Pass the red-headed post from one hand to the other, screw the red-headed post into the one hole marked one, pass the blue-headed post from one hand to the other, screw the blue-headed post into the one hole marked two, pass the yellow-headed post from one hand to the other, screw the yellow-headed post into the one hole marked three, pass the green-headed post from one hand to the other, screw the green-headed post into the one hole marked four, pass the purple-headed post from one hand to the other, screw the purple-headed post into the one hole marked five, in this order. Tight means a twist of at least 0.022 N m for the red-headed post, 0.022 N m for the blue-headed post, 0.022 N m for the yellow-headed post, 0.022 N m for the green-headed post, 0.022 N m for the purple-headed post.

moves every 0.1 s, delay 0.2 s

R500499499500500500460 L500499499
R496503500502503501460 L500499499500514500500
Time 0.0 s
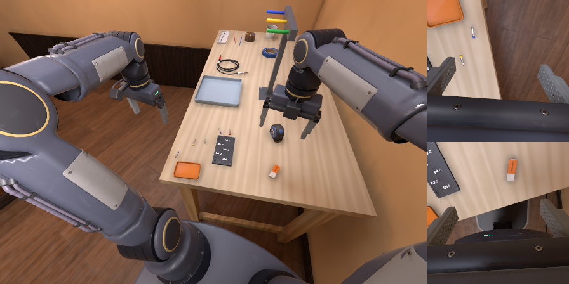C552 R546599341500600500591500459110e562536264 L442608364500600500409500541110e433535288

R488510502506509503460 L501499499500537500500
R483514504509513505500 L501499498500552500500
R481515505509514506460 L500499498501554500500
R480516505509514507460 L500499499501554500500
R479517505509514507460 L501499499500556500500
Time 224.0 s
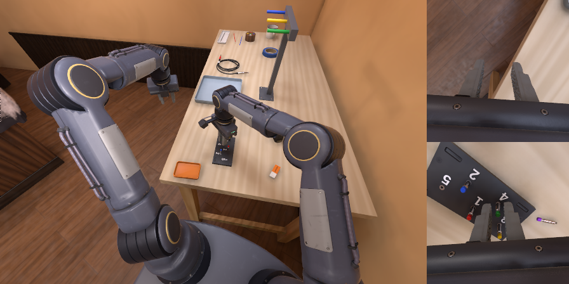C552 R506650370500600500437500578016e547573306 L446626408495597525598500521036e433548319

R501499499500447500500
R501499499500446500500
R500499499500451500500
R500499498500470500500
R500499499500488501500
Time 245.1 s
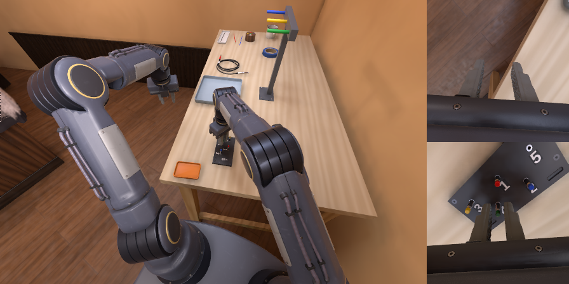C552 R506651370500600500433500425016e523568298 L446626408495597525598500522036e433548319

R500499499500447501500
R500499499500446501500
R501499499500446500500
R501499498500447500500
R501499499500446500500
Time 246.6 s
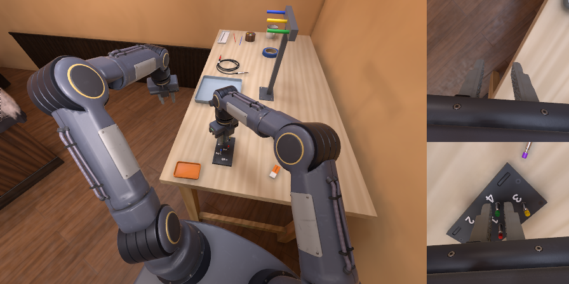C552 R506651370499600500574501568016e541570304 L446626408495597525598500521036e433548319

R501499499501447500500
R500499498501446500500
R500499498500446500500
R501500499500447500500
R501500499500447500500
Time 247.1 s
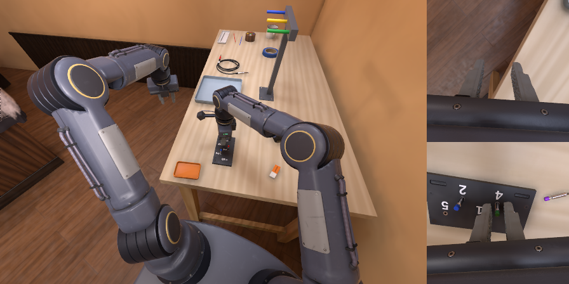C552 R506651370500600500482500598016e546572306 L446626408495597525598500521036e433548319

R500499499500446500500
R500499499500446500500
R500499499500446500500
R501499499500446500500
R501499499500449500500
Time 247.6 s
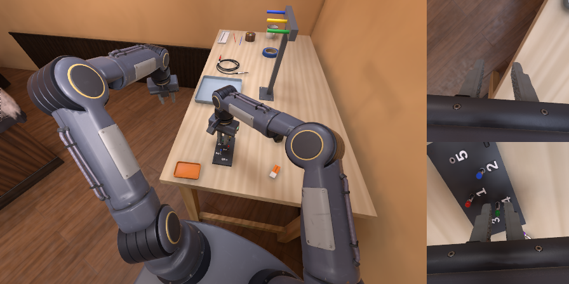C552 R506651370500600500407501537016e549575308 L446626408495597525598500521036e433548319

R500499498500469501500
R500500498500489501500
hold
R501499499501500500484
hold
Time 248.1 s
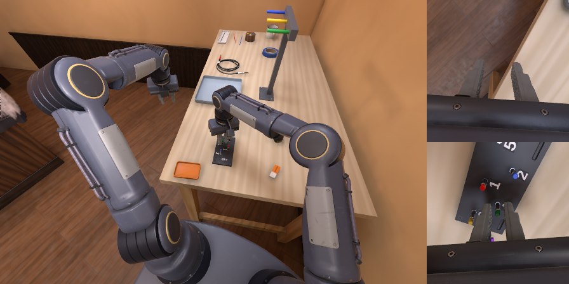C552 R506651370500600500405500470016e552577309 L446626408495597525598500521036e433548319

hold
hold
hold
hold
R501499499500504500500
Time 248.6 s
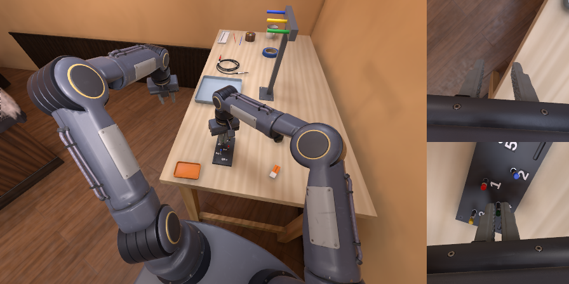C552 R506651370500600500405500470006e552577308 L446626408495597525598500522036e433548319

R501499499500522500500
R501499499500542500500e496500501
R500499499500552500500
R500499499500554500500
R500499499500553500500
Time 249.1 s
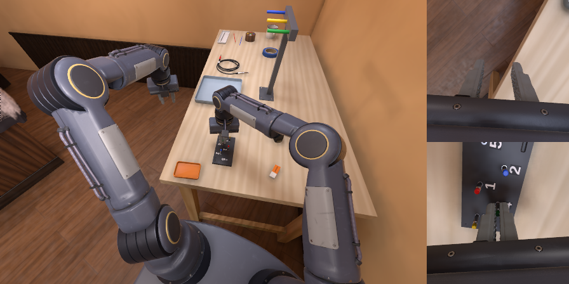C552 R506651370500600500400500502005e552576308 L446626408495597525598500521036e433548319

R500499499500554500500
R500499499500553500500
R500499499500554500500
R500499499500553500500
R500499499500553500500
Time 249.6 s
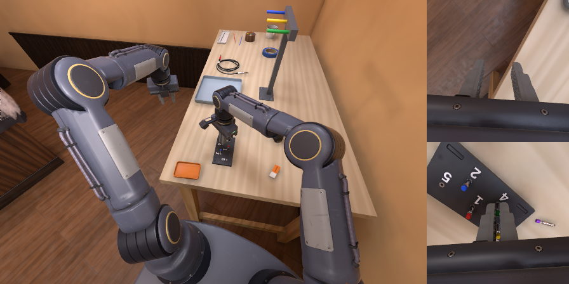C552 R506651370500600500449500586005e548573307 L446626408495597525598500522036e433548319

R500499499500553500500
R500499499500554500500
R500499499501553500500
R500499499501554500500
R500499499500553500500
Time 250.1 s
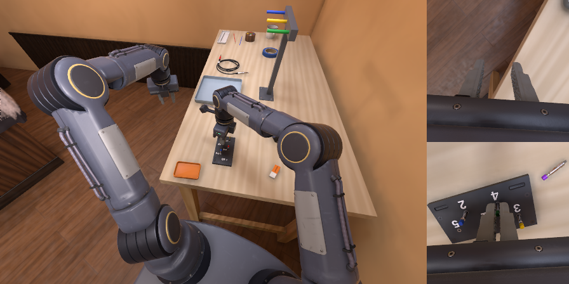C552 R506651370500600499546501589005e543571305 L446626408495597525598500522036e432548319

R500499499500554500500
R500499499500554500500
R500499499501554500500
R500499499501554500500
R501499500500554500500
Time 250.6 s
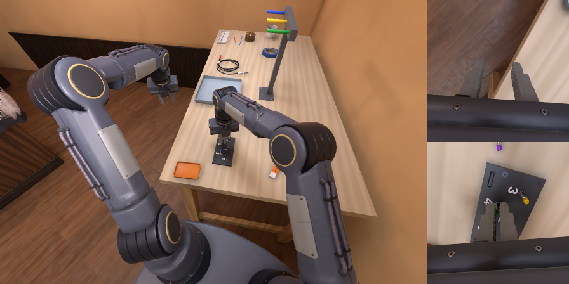C552 R506651370500600499600500508005e537568302 L446626408495597525598500522036e433548319

R501499500500554500500
R501500499501553500500
R501500499501554500500
R501500499500554500500
R501499499500553499500
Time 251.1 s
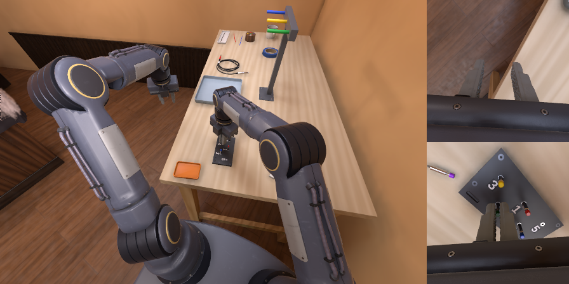C552 R506651370500600500560500420005e532567300 L446626408495597525598500522036e433548319

R501499499500553499500
R501500499501554500500
R501500499501554500500
R501500499500553499500
R501499499500550499511
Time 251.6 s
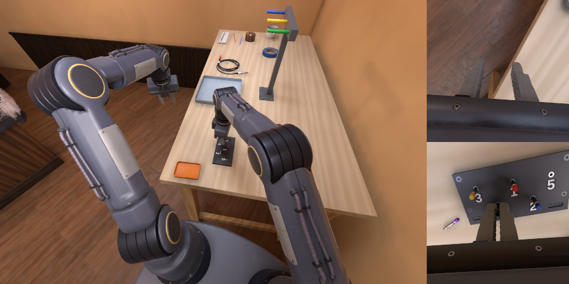C552 R506651370500600500463500407005e525567298 L446626408495597525598500521036e433548319

R501499499500532500500
R501499499500513500500
hold
hold
hold
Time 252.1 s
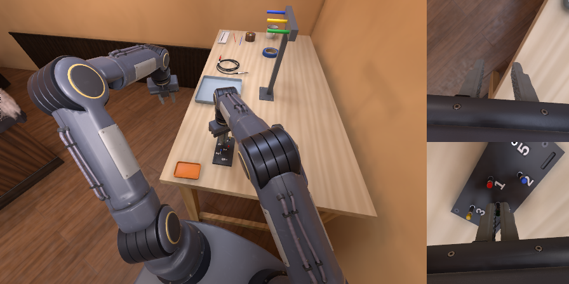C552 R506651370500600500412500452013e521568297 L446626408495597525598500521036e433548319

hold
hold
R500500499501477500500
R500500499500454500500
R501499499500446500500
R501499499500447500500
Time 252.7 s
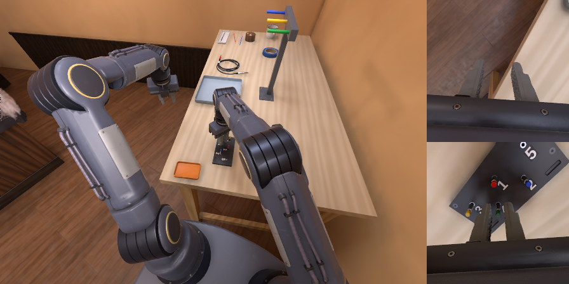C552 R506651370500600500426501432016e522568297 L446626408495597525598500522036e433548319

R500499498500445500500
R500499498500447500500
R500499499500446501500
R501499499500446500500
R501499499500446500500
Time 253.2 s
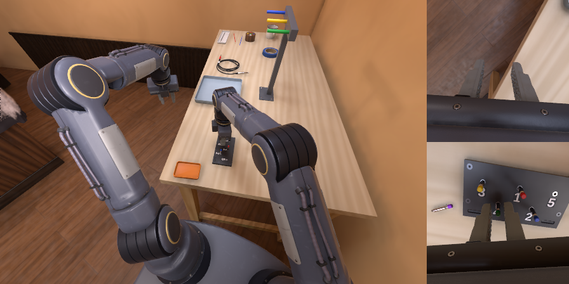C552 R506651370500600500518500402016e528567299 L446626408495597525598500521036e433548319

R500499498500447500500
R500499499500446500500
R501499499500446500500
R501499499500446500500
R501499498500447500500
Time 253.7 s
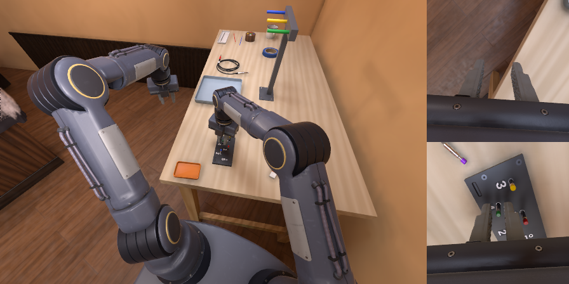C552 R506651370500600500593500464016e534567301 L446626408495597525598500521036e433548319

R500499498500447500500
R500499499500446500500
R500500499500447500500
R501500499500446500500
R501499499500447500500
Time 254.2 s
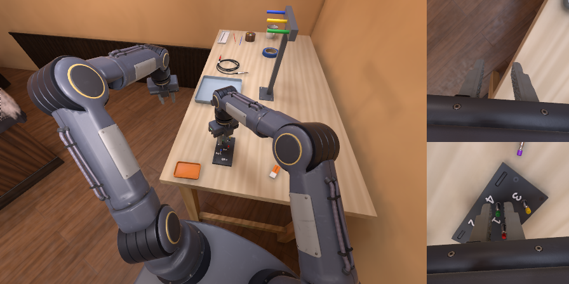C552 R506651370500600500580500560016e540569303 L446626408495597525598500521036e433548319

R501499499500447500500
R500499499500447500500
R500499499500446500500
R500499498500447500500
R501500498500447500500
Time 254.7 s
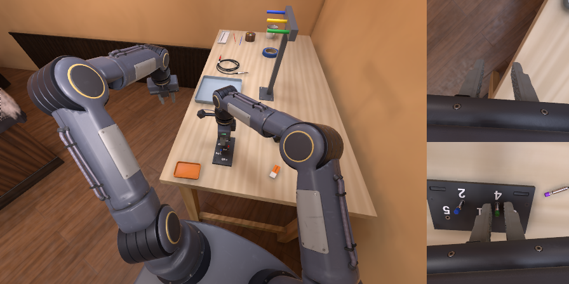C552 R506651370500600499492501600016e545572305 L446626408495597525598500521036e433548319

R501500499500447500500
R500499499500446500500
R500499499500446501500
R500499499500447501500
R501499499501446500500
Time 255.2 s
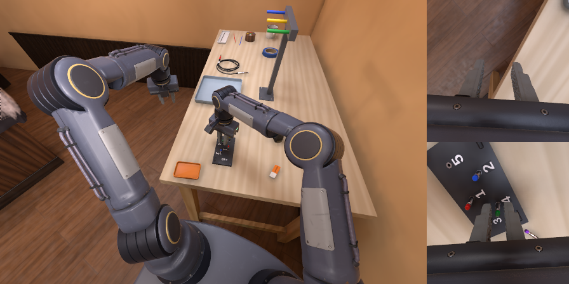C552 R506651370501600499412501547016e549575307 L446626408495597525598500521036e433548319

R501499499501449500500
R500499498500469500500
R500500498500489500500
hold
R501499499500500500484
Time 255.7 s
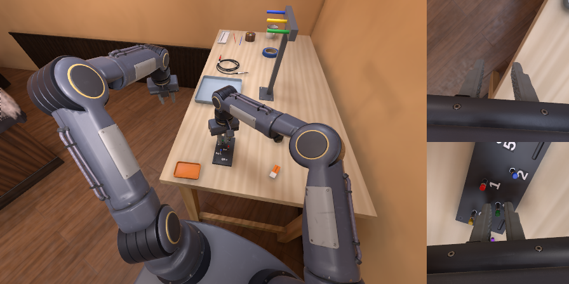C552 R506651370500600500404500470016e552577309 L446626408495597525598500521036e432548319

hold
hold
hold
R501499499500504500500
R501499499500522500500e499501500
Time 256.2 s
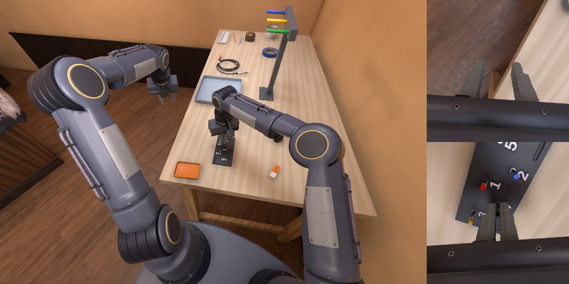C552 R506651370501600500405500470005e552577309 L446626408495597525598500521036e433548319

R501499499500542500500
R501499499501551500500
R500499499501553500500
R500499499500552500500
R500499499500552500500
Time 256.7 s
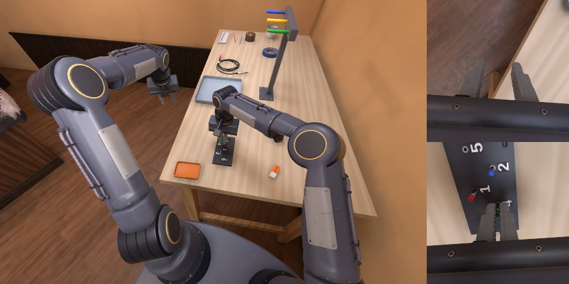C552 R506651370500600500405500532005e551576308 L446626408495597525598500521036e433548319

R500499499500553500500
R500499499500552500500
R500499499500552500500
R500499499500552499500
R500499499500553500500
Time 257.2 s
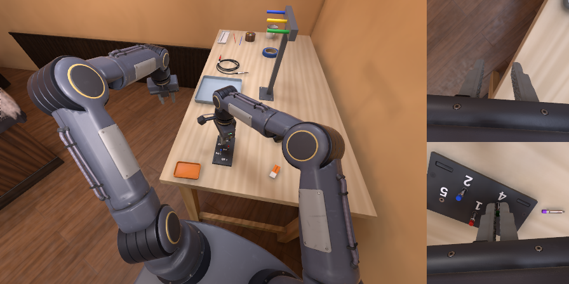C552 R506651370500600499474501597005e547573306 L446626408495597525598500522036e433548319

R500499499501552500500
R500499499500552500500
R500499499500552500500
R500499499500553500500
R500499499500552500500
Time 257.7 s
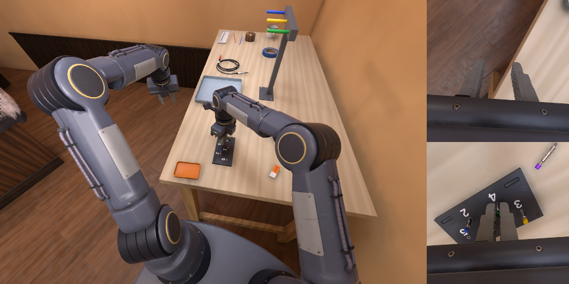C552 R506651370500600499567501574005e542570304 L446626408495597525598500522036e433548319

R500499499500552500500e493499498
R500499499501553500500
R500499499501553500500
R501499499500553500500
R501499499500553500500
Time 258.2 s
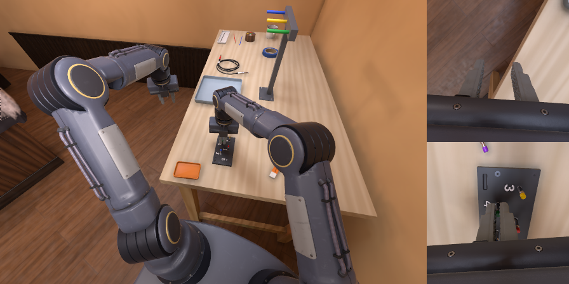C552 R506651370500600500599500485005e537568302 L446626408495597525598500522036e432548319

R501499499500553500500
R501499499500554500500
R500499499500553500500
R500499499501552500500
R501499499501552500500
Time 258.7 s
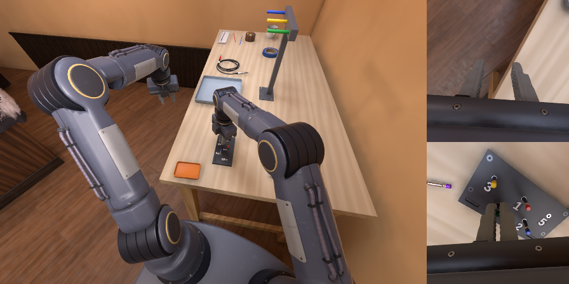C552 R506651370500600500541500409005e531567300 L446626408495597525598500521036e433548319

R501499499500553500500
R501499499500552500500
R500499499500552499500
R500499499500549499500
R500499499501531500500
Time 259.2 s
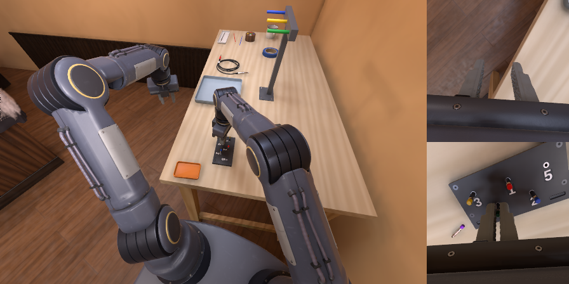C552 R506651370500600500447500415005e525567298 L446626408495597525598500521036e433548319

R501499499
hold
hold
R501499499500500500511
hold
hold
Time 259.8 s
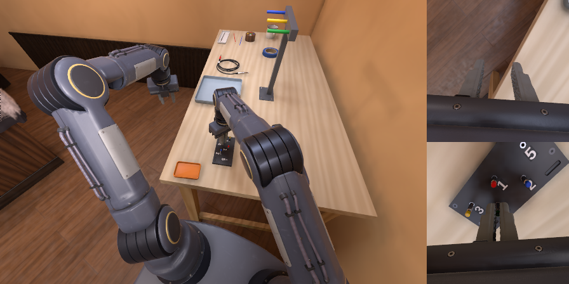C552 R506651370500600500420500441005e522568297 L446626408495597525598500521036e433548319

hold
R500493499
R500481499
R500473498501498500500
R501473496501495501500
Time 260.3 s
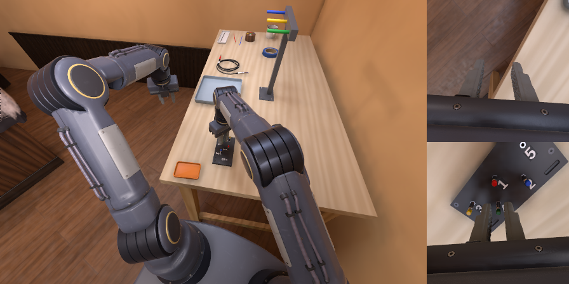C552 R506649370500600500420500441016e522568297 L446626408495597525598500521036e433548319

R502480493502490502500
R503487492504486503500
R502491491505483503500
R502492490505482503500
R502492490505482502500
